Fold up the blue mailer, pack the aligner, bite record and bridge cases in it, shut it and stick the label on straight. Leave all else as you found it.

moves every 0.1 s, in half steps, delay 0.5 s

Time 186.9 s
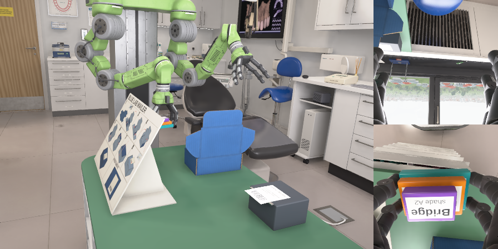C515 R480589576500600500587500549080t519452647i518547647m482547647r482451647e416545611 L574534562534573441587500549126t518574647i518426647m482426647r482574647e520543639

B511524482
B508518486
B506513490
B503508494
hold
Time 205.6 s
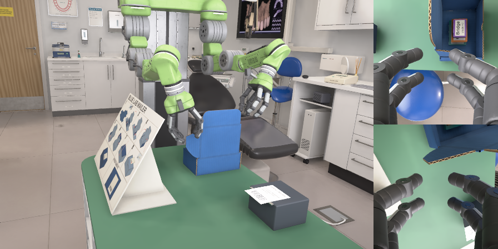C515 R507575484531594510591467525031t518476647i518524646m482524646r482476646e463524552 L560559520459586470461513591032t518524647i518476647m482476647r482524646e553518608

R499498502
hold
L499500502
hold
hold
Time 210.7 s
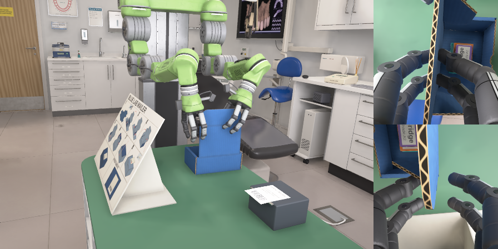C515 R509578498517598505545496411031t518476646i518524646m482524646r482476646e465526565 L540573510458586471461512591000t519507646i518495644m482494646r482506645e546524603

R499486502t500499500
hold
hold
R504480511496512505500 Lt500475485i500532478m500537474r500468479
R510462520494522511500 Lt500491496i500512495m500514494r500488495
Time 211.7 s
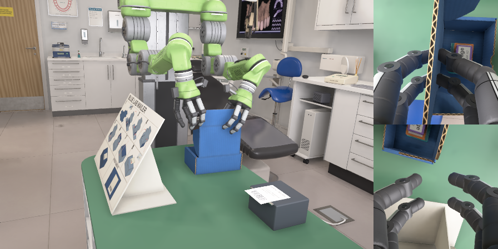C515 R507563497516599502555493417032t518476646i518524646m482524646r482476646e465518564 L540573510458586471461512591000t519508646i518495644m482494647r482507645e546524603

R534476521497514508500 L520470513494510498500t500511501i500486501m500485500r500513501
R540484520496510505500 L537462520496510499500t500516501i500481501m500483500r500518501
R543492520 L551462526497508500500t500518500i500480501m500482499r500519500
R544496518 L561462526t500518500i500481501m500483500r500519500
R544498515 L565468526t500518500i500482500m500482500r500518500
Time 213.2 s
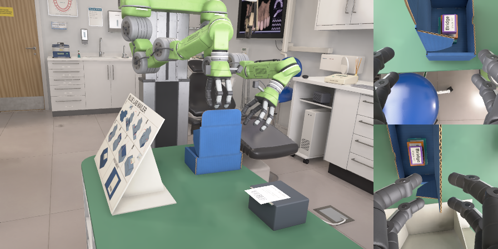C515 R530551509502600493532493406032t518476646i518524646m482524646r482476646e480507570 L565575528441577475467505594118t519567647i518433647m482434647r482566647e560522608

L467552500
L470548500499500502500
L482528501
L493508500
hold
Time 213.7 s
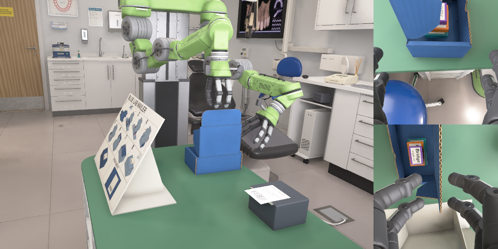C515 R530551509502600493533493406032t518476646i518524646m482524646r482476646e480507570 L563592532433570477468500595126t519574647i518426646m482426646r482574646e562530608

hold
hold
hold
hold
L498496503
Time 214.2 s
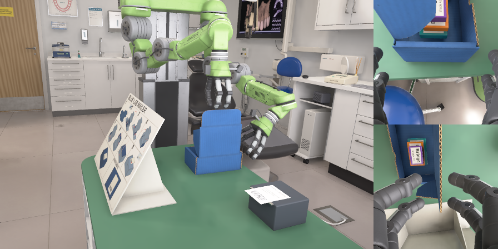C515 R529551509502600493533493406032t518476646i518524646m482524646r482476646e480507570 L559599531432570477468500595126t519574647i518426646m482426646r482574646e561533608

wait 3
R500512500t500504500i500496500m500496500r500505500 L494506501
R503526500e502506497 L488512499e496516499
R503530500t500504500m500496500r500505500e501500498 L484516498e493522500
R501526498t500504500i500496500m500496500r500505500 L482516497
R500516500t500504500i500496500m500496500r500505500 L480516497
Rt500504500i500496500m500496500r500505500 L478516496
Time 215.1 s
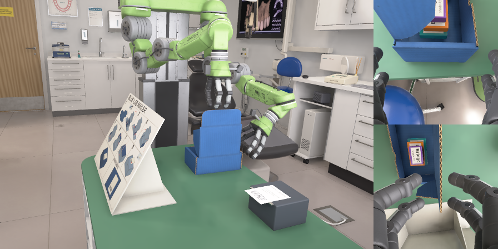C515 R530551509502600493532493406032t518476646i518524646m482524646r482476646e480508570 L559598531432570477467500595126t519574647i518426646m482426646r482574646e561533608

Rt500504500i500496500m500496500r500505500 L478516496
Rt500504500i500496500m500496500r500505500 L481516496
Rt500504500i500496500m500496500r500505500 L488510499
Rt500504500i500496500m500496500r500505500 L496502499
Rt500504500i500496500m500496500r500505500
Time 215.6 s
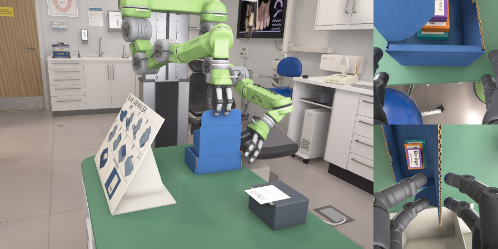C515 R531558508502600493533493406018t518483646i518517646m482517646r482484647e480509570 L555603530432570477468500595126t519574647i518426646m482426646r482574646e559537608

Rt500504500i500496500m500496500r500505500
Rt500504500i500496500m500495500r500504500 L498498503
Rt500504500i500501500m500500501r500501499 Lt500497500i500504500m500503500r500497500
Rt500505498i500492496m500491496r500510495 Lt500492500i500509500m500509500r500491500
Rt500517490i500473485m500473484r500528483 Lt500489500i500513500m500512500r500488500
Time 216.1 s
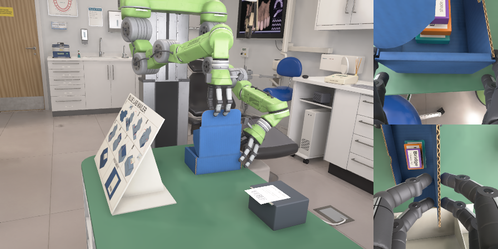C515 R531558508502600493533493406007t518489646i518512646m482512646r482491647e480509570 L552606529432570477468500595126t519574647i518426646m482426646r482574647e558538607

Rt500527481i500459470m500459469r500540469 Lt500490500i500505501m500511500r500489500
Rt500529479i500457466m500456465r500543464 Lt500495502i500511503m500508502r500492502
Lt500481504i500536504m500529503r500471503
Lt500465503i500559497m500550497r500450497
Rr500542465 Lt500458502i500561495m500552494r500450493
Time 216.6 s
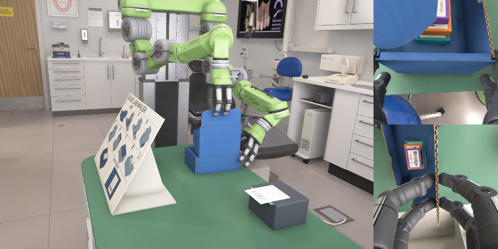C515 R531558508502600493533493406000t518494646i518509646m482509647r482495646e480509570 L552606529432570477468500595120t519568647i518432646m482433647r482567647e558539607

Li500557494m500548493r500473495
Lt499462504i500543498m500534497r500500502
R498498503497500498500 Lt499469506i500530501m500521500r500521507
R496500509480500493500 Lt499476506i500518502m500508501r500531506
R492504517464500488500 Lt499483505i500508501m500498500r500533502
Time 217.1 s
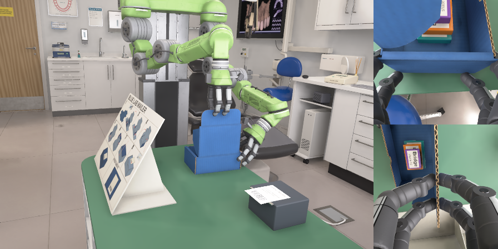C515 R531558508502600493532493406000t518496645i518508645m482508646r482496645e480509570 L552606529432570477468500595114t519570646i518440648m482449650r482524648e558539608

R492506521454500485500 Lt499487504i500505501m500494499r500527499
R492508521452502484500 Lt500491503i500504501m500493498r500520498
R493512520452502484500 L498498499500498500500t500483504i500519503m500507500r500498499
R495516516452500484500r500540467 Lt500471504i500541502m500533500r500472499
R494520515452500484500 Lt500458501i500561495m500553493r500451492
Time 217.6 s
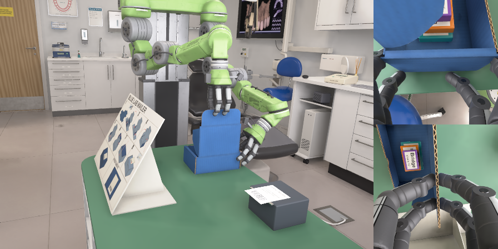C515 R530558509505598483533483407000t518496645i518508645m482508646r482497645e475516578 L552606529432569477468500595118t519572646i518438648m482448650r482533651e558539608

R495526514452502484500 Lt500457501i500561495m500553492r500460492
R495532514451502486500 Lt500460502i500553496m500546494r500483496
R496538512451500486500t500526482m500455464r500539468 Lt500467504i500539500m500531498r500512505
R497546508452500487500 Lt500474505i500525502m500517500r500529507
R498552503452502487500 Lt500481505i500513502m500504500r500535505
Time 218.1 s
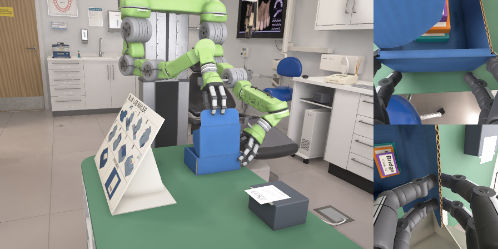C515 R529560512520580444526440424000t518496644i518508645m482509646r482497645e461536599 L552606529432569476467500594115t518567647i518436647m482446650r482535650e558539607

R499558494454502485500 L496500502t500487504i500507501m500498499r500531500
R501562488454500485500m500455462 Lt500490504i500504501m500495499r500523499
R504558485460500490500 Lt500488504i500508502m500498500r500511499
R505550484469500492500t500528481i500458468m500456464r500542466 Lt500479504i500525503m500517501r500489500
R503544490484500495500 Lt500465503i500546501m500539498r500464497
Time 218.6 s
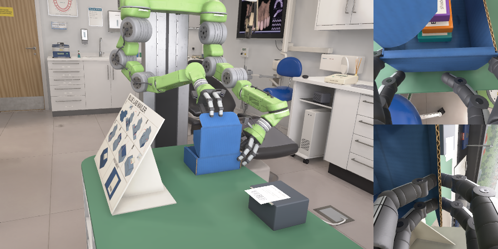C515 R528565514529544415514410459000t518497644i518508645m482509646r482497645e447551612 L552606529432569476467500594117t519571646i518438648m482448650r482527651e558539607

R501540498494500501500t500528480i500458468m500457465r500543464 Lt500457501i500560495m500552492r500453491
R500534503 Lt500456501r500465492
Rt500529478m500457466r500544461 Lt499463503i500546499m500539496r500495500
Lt499471505i500532502m500525499r500520507
Lt499478505i500519503m500512500r500533507
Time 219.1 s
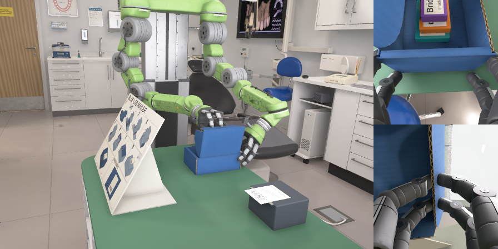C515 R530575510533506406501400494000t518495645i518508645m482508645r482495647e446563612 L552606529432569477467500594117t519567648i518435647m482446650r482545651e558538607

Lt500485505i500508502m500501500r500535503
R498524506t500523486i500466478m500465477r500536474e499510502 Lt500490503i500503501m500495499r500529499e498498499
R497516508511502506500t500508496i500487494m500487494r500514493e495504504 Lt500493502i500502500m500493498r500521497
R496506509515502506500t500499500i500500501m500501500r500499500e494494505 Lt500483504i500517503m500509501r500497500
R496496509517502508500i500501500 Lt500469504i500540502m500533499r500469499
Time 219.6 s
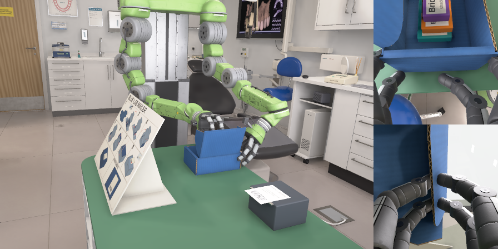C515 R530576509533502406500400498000t518495645i518508645m482508646r482495647e447564612 L552606529432570476467500594117t518571646i518438648m482448651r482521650e558539607

R496490509517500508500t500499499i500502500m500501500r500499499 Lt500456501i500560495m500553492r500449491
R497482510520500507500t500499499i500502500m500501500r500499499 Lt500456501r500459491
R496478512520500507500t500494499i500505500m500505499r500494499 Lt500459502i499552497m500544494r500484496
R496478509520500507500t500488501i500513501m500512500r500485499 Lt499466504i499537500m500529497r500514505
R497478508522500507500t500487501i500517501m500516500r500485500 Lt499473505i499523502m500515500r500529508
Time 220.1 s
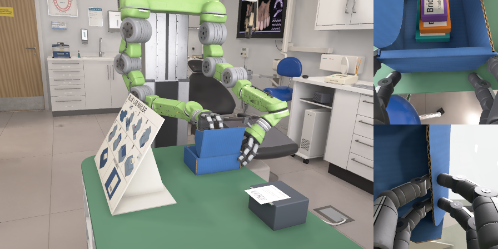C515 R529576511533508406502400493001t518492646i518509645m482510646r482493648e445564613 L552606529432569476467500594117t518568647i518434647m482446650r482550651e558538607

R498478506522502507500i500513501r500490500 Lt499480505i500511502m500503500r500535505
R498476503522502507500i500503500m500505500 Lt499486504i500505501m500496499r500531501
R497474500526500509500i500497500m500498500 Lt499490504i500503501m500493499r500523499
R498474503528500509500i500496500m500496500 Lt500488504i500507502m500498500r500511499
R493472522522500507500i500497500 Lt500479504i500527504m500519501r500486500
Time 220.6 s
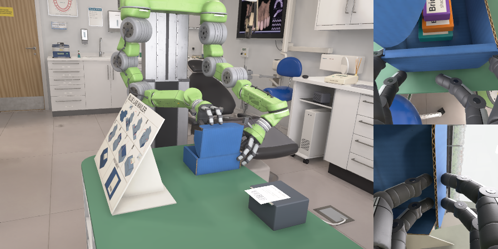C515 R528571513532526409508403476020t518483646i518519646m482519646r482484646e445558613 L552606529432570476467500594116t519572646i518440648m482450651r482516648e558538608

R488468539514500505500 Lt500465503i500550500m500542497r500461496
R492462534516500505500 Lt500458501i500561495m500552492r500453491
R501452518524500508500 Lt500455501
R516446492534502511500 Lt500463502i499546498m500518496r500497500
R527450468545502514500 Lt500473503i499535501m500483505r500522506
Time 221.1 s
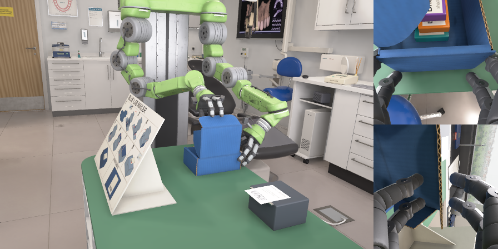C515 R528565515528548417515412454031t518477646i518524646m482524646r482477647e449552611 L552606529432569476467500594118t518567648i518433647m482444650r482553651e558538607

R532472454551500516500 Lt500482503i499525503m500467507r500534507
R533498452554500518500 Lt500493502i499514503m500463504r500536503
R531514456551500516500 Lt501497502i499509503m500470500r500529500
R528518459546500515500 Lt501498501i499506502m500479498r500521498
R524516465540500513500 Lt500491502i499514503m500499499r500503499
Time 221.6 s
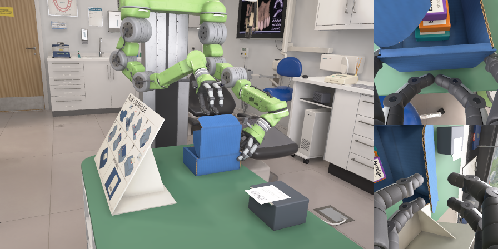C515 R529554519524568431522427436030t518477646i518523646m482523646r482477647e460540601 L552606529432570476467500594115t518566648i518434647m482489645r482511646e558538607

R512508481524500505500 Lt500478503i499533503m500527499r500476500
Lt500462502i499556498m500547494r500453494
Lt500458501i499561495m500544491r500454491
Lt500459500i499565490m500529488r500469488
R496502502500498500500 Lt500454494i499560490m500506493r500493493e504486491
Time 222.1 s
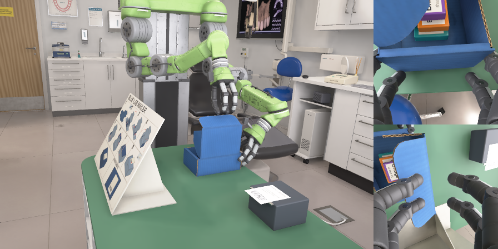C515 R538557507509595469531468411030t518477646i518523646m482523646r482477647e481517577 L552606529432570476467500594119t519567648i518433647m482445650r482556650e558538608

R494514505500492500500 Lt500462497i499549495m500487502r500513502
R489526514500486500500 Lt500472499i499539499m500476505r500523505
R485528526500488500500 Lt500481501i499533502m500473506r500527506
R483522532 Lt500484501i499530502m500478503r500521503
R481522538 Lt500485502i499528503m500486501r500514501
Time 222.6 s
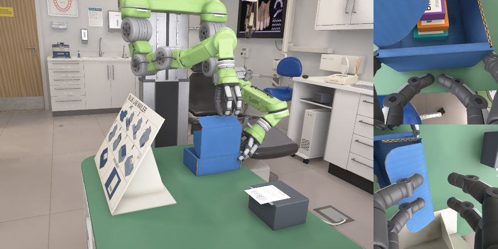C515 R539557506508597476532474409030t518477646i518523646m482523646r482477647e481516575 L552606529432569476467500594114t519565648i518435647m482494642r482506642e558537607

R483524540t500499501 Lt500485502i499526503m500491500r500509500
R483526540t500498501 Lt500486502i499525503m500494500r500507500
R484528538 Li499524503m500495500r500505500
R485532534 Lt500486502i499523503m500496500r500504500
R487536528500498500500t500497501 Li499523503
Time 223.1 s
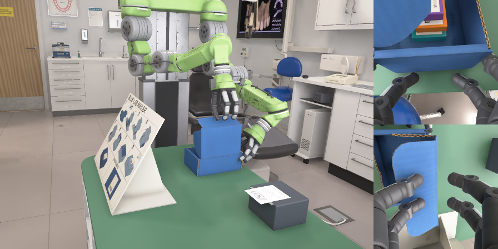C515 R536564512510597476539474412029t518478646i518523646m482523646r482477647e476522581 L552606529432569476467500594115t518562645i518431644m482464647r482536647e558536607

R486544525496500499500t500499500i500500501m500500501 Lt500487501i499523503m500498500r500502500
R486554522493500500500t500501500 Li499523503
R491554516488500496500t500501500i500502502 Li499523503r500502500
R496546509483500492500 Li499522503m500499500
R496540505483500492500i500502501m500501501 Li499522503
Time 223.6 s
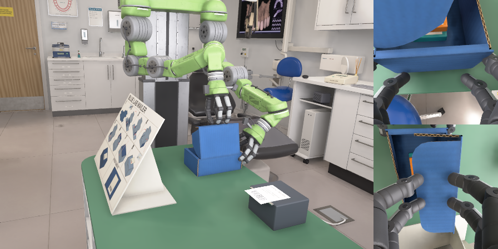C515 R532570521511596476539473412030t518477647i518523646m482523646r482477646e470528589 L552607529432570476467500594115t518563645i518431644m482455647r482545647e558536607

R498534503485500494500 Lm500499500
R498532503485500494500i500501500 Lm500498500
R495532506482500494500m500501500
R492528514477500490500m500500499
R490520523472500487500
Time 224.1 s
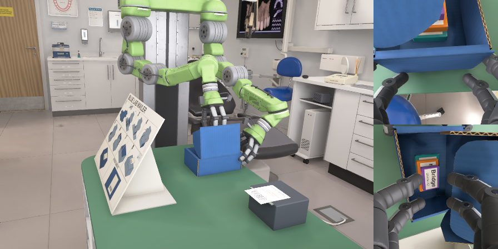C515 R530583525515593465537462415030t518477647i518522647m482522647r482477646e462538598 L552606529432570476467500594115t518563645i518431644m482454647r482547647e558536607

R487510528474500488500
R487506530482500494500i500499500
R488504526502500501500
R492506521520500507500
R494506515530500513500
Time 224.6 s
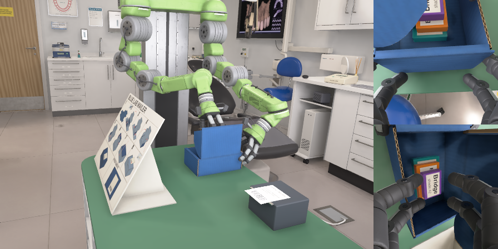C515 R529591527522584450534445424031t518477647i518523647m482523647r482477646e453546607 L552606529432569476467500594115t518563645i518431644m482453647r482547647e558536607

R496506509532500514500
R496502505521500508500
hold
hold
hold
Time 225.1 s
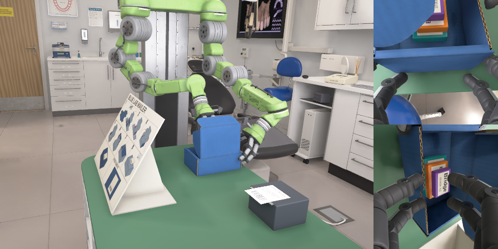C515 R526593533522583449534445424030t518477647i518523647m482523646r482477646e451546609 L552606529432570476467500594115t518563645i518432644m482453647r482547647e558536607

R466488489503496500500
R434476475508492499500
R421470468511490498500
R421470466512488501500
R424472455514486501500
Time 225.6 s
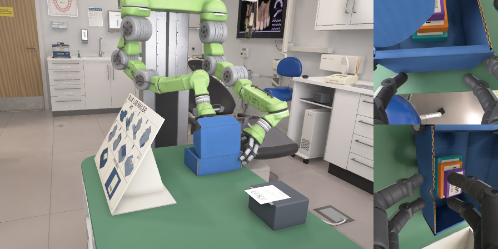C515 R526593534517590460536456418030t518477647i518523647m482523646r482477646e454544606 L552606529432570476467500594115t518563645i518432644m482453647r482547647e558536607

R427474448519484502500
R430476440523482502500
R439478434523482502500
R466478425520484503500
R496482419519486504500
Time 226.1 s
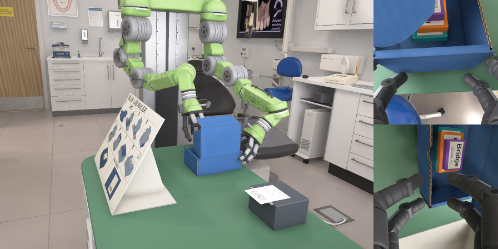C515 R509587527521593470544463418030t518477647i518523647m482523646r482477646e449541605 L552606529432570476467500594115t518563645i518432644m482453647r482547647e558536607

R518486419516490505500
R532488427513492502500
R543490452509494502500
R548492479504494501500
R546496505499494502500
